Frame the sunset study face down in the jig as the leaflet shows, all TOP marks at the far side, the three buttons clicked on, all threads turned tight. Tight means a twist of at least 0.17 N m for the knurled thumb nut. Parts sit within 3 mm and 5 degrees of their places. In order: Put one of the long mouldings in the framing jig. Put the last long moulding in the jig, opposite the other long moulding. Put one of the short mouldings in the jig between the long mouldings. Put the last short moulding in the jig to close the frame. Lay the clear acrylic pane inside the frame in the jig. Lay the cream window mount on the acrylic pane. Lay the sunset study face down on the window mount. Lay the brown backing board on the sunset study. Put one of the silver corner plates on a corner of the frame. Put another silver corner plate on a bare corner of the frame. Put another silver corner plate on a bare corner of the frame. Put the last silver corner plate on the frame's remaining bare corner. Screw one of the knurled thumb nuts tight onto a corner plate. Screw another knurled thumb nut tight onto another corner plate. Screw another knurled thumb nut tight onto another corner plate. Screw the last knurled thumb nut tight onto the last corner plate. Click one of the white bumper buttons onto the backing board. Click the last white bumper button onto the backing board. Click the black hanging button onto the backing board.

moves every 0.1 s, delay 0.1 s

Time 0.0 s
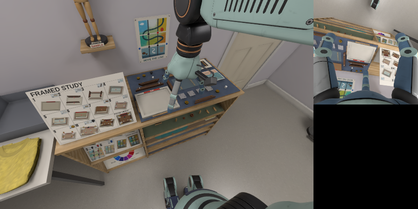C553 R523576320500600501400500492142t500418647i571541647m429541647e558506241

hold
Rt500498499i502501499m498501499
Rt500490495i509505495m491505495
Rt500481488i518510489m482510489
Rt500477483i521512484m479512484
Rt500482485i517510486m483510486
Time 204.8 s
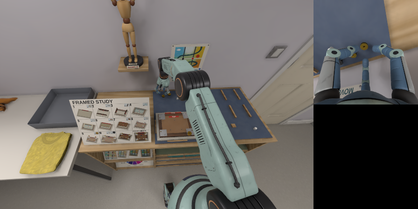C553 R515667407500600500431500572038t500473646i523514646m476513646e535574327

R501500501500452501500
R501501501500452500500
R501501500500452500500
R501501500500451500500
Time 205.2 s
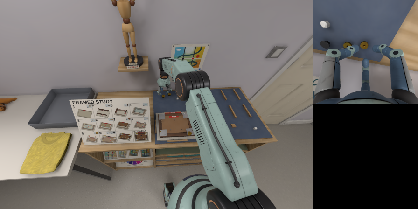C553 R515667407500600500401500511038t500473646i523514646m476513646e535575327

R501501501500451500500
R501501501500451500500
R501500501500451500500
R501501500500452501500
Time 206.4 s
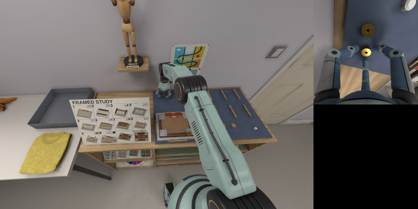C553 R516677407500600500490500401036t500474646i522513646m477513646e535582329

Rt500501500i498499500m502499500
Rt500503498i494497497m506497497
Rt500508496i489494494m511494494
Rt500510495i487493493m513492493
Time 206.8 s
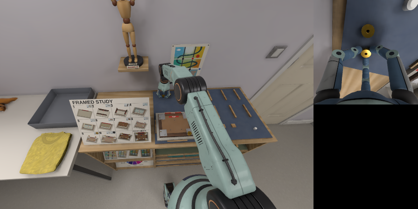C553 R516677407500600500490500401023t500481646i517509646m483510646e535582329

Rt500509496m512493494
hold
hold
R500492500
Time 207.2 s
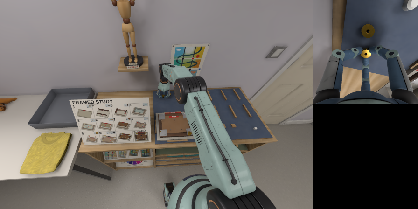C553 R516677407500600500490500401019t500483645i515509645m485509646e535582329

R500482499
R500471495
R499467487500499500500
R498474474500498500500
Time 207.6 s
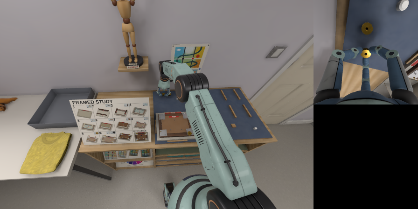C553 R516670406500600500490500401019t500483645i515509645m485509646e536576328

R498486461500497500500
R498494450499496500500
R497498442499495500500
R496500440499495500500
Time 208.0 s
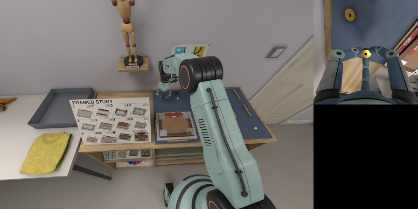C553 R515663391500600501494501400019t500483645i515509645m485509646e535554319

R497500442499496500500
R498500450499496499500
R498500461499497499500
R498503475499498500500
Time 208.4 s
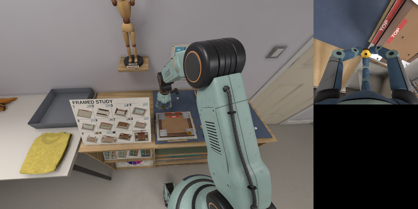C553 R514663366500600501501501400019t500483645i515509645m485509646e535539308

R499505486
R500504495
hold
hold
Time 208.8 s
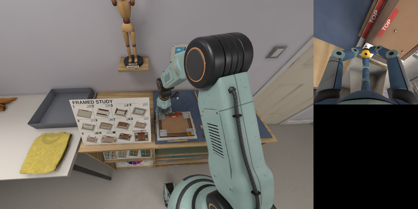C553 R514664359500600500503500400019t500483645i515509645m485509646e534536305

R500500500
R500501500
R501506500
R501511500
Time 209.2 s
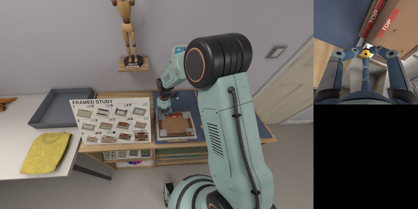C553 R514665359500600500503500400019t500483645i515509645m485509646e534536305

R500510500
R500507500
R500505500
R500504500
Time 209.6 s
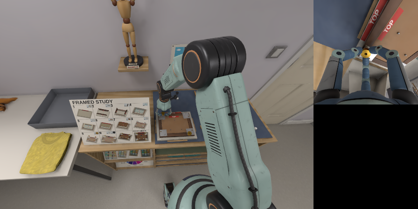C553 R514669359500600500503500400019t500483645i515509645m485509646e534539307

R500503500
R500501500
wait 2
R500500500500523500500t500510495i487494493m513492492
R500500500500545500500i486493493m514492492
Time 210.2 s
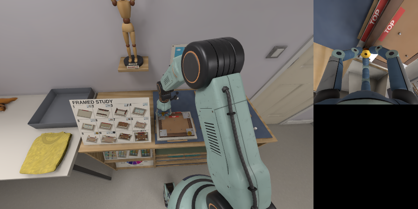C553 R514670359500600500503500400019t500483645i515509645m485509646e533539308

R500501500500553500500
R500500500500554500500
R500500500500554500500
R500501500499554499500
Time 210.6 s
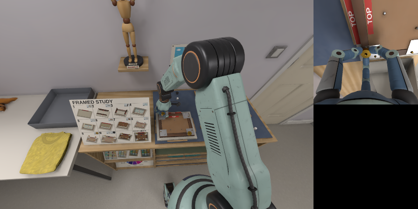C553 R514670359500600500435500424019t500483645i516508645m485509645e533539308

R500500500499553499500
R500500500500553500500
R500500500500554500500
R500500500500554500500
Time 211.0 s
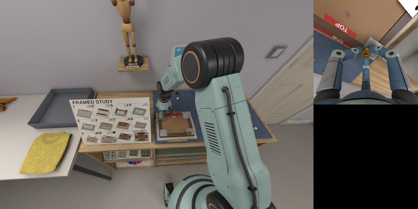C553 R514670359500600500400500496019t500483645i516508645m485509645e533539308

R500501500500554500500i485494493m513491493
R500500500500553500500
R500500500500553500500
R500501500500553500500
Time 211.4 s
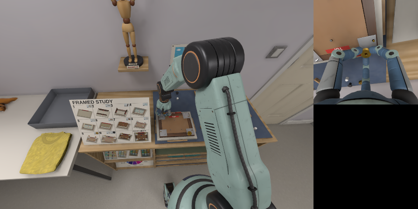C553 R514670359500600500429500570019t500483645i516508645m485509645e533539308

R500500501500554500500
R500500501499554500500
R500500500500554500500
R500501500500554499500
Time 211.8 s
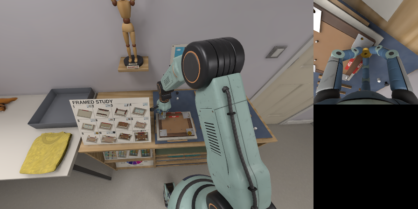C553 R514670359500600500501500600019t500483645i515508645m485509645e534539308

R500501500500554499500
R500500500500554500500
R500500500500554500500
R500501501500554500500
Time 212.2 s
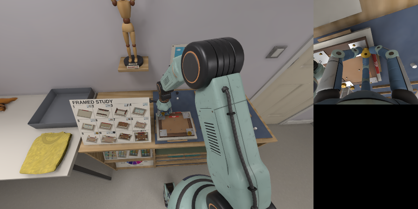C553 R514670359500600500574500567019t500483645i515508645m485509645e533539308

R500500500500553500500
R500500500500554500500
R500501500500554500500
R500500500500554499500
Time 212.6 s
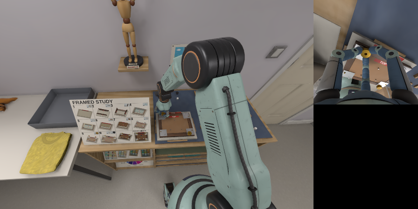C553 R514670359500600500600500492019t500483645i515508645m485509645e534539308

R500500500500554499500
R500501500500550500500t500508497i489496495m510493495
R500500500500531500500t500502499i496498498m503497498
R500500500500511500500t500499500i501500500m499500500
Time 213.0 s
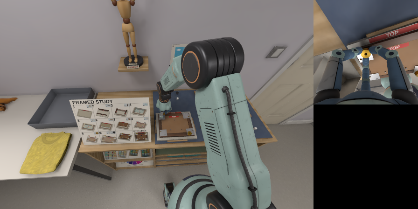C553 R514670359500600500560500420019t500482645i515509645m485509646e533539308

R500501500500502500500t500497500i503502500m497502500
hold
hold
Rt500499500i501501500
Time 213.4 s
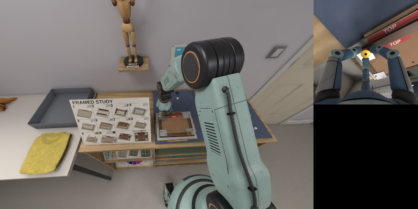C553 R514670359500600500556500417025t500480646i518510646m482510646e533539308

Rt500498501i502501501m498501501
Rt500498501i502501501
Rt500498501i502501501
Rt500498500
R500500500500496500500
R500500500500477500500t500499500
R500500500500456500500
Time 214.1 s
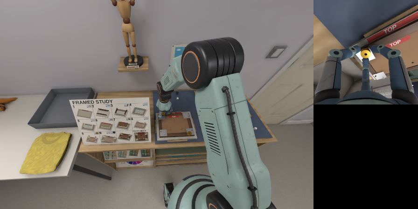C553 R514670359500600500558500419030t500476646i520511647m480511647e533539308

R500500500500447500500
R500500500500445500500
R500500500500445500500
R500499500500445501500
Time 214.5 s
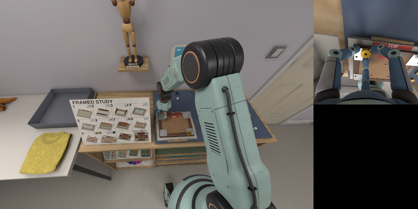C553 R514670359500600500598500479031t500476647i520511647m480511647e533539308

R500499500500445501500
R501500500500446500500
R500500500500446500500
R500500501500445500500
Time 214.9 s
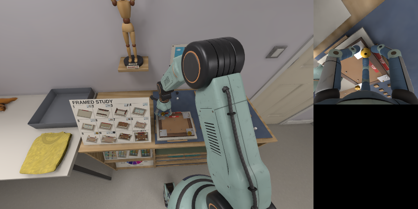C553 R514670359500600500581500558031t500476647i520511647m480511647e533539308

R500500501500445500500
R500500500500445500500
R500500500500446500500
R500500500500445500500
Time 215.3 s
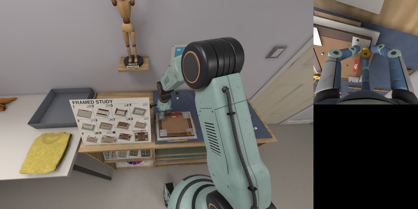C553 R514670359500600500502500600031t500476647i520511647m480511647e533539308

R500500500500445500500
R500500500500445500500
R500500500499445500500
R500500500499445500500
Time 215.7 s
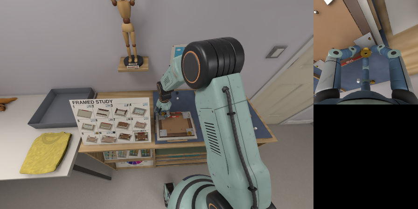C553 R514670359500600500434500576031t500476647i520511647m480511647e533539308

R500500500500446501500
R500500500500445501500
R500500500500445500500
R500500500501445500500
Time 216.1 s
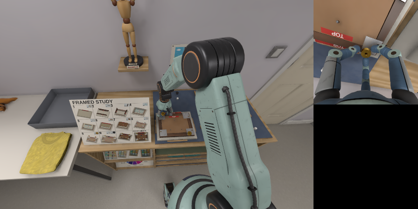C553 R514670359500600500400500503031t500476647i520511647m480511647e534539308

R499500500501445500500
R500499500500445500500
R500499500500445500500
R500500500500448500500t500505500i496498500m504498500
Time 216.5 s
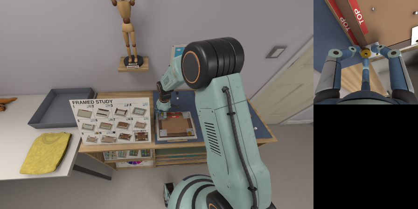C553 R514669359500600500439500421031t500476647i520511647m480511647e533539308

R500500500500468500500
R500500500t500505500i495498500m504498500
Rt500505500i495498500m504497500
R500500500500500500500t500505500i499500500m501500500
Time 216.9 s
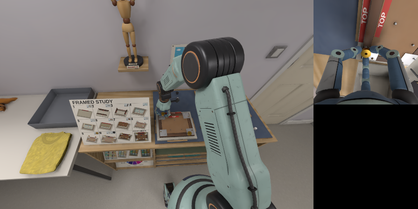C553 R514669359500600500474500403024t500481647i517510647m483510647e533539308

Rt500504498i494496497m506496497
Rt500508495i488492493m513493493
Rt500512493i483489490m518490490
Ri483490490
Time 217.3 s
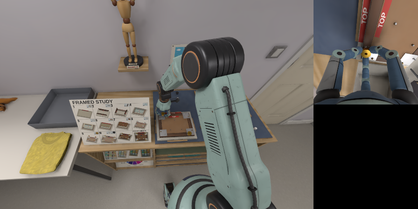C553 R514670359500600500474500403020t500483646i516509646m484509646e533539308

Ri484491491m516492491
hold
hold
R500500500500523500500
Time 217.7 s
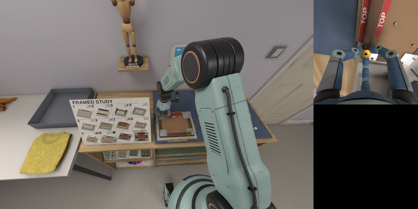C553 R514670359500600500474500403019t500483646i516509646m485509646e533539308

R500500500500546500500
R500500500500554500500
R500499500500555500500i482493491m514490492
R500499500500555500500
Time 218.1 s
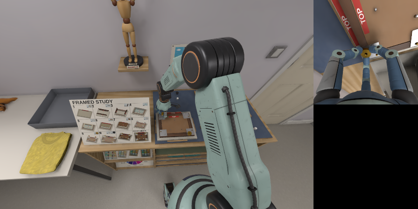C553 R514670359500600500421500439019t500483646i517507646m486510646e533539308

R500500500500555500500
R500500500500555500500
R500500500499555500500
R500499500499554500500i482494491m513489492
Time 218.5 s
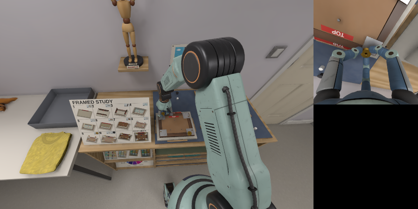C553 R514670359500600500402500518019t500483646i516508646m486510646e533539308

R500500500500554499500
R500500500500555499500
R500499500500555500500
R500500500500555500500
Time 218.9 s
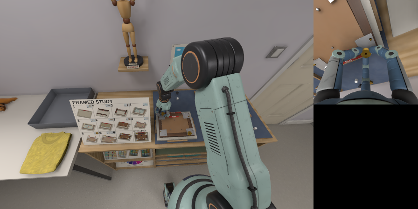C553 R514670359500600500447500585019t500483646i516509646m485509646e533539308

R500500500500555500500
R500499500500555500500
R500499501500555500500
R500500501500555500500
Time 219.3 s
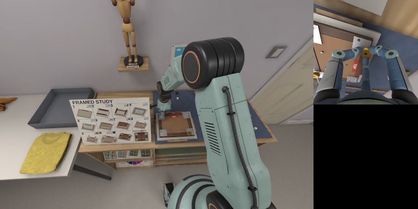C553 R514670359500600500528500596019t500483646i516509646m485509646e533539308

R500500500500555499500
R501500500500554499500
R500500500500555500500
R500500500500555500500
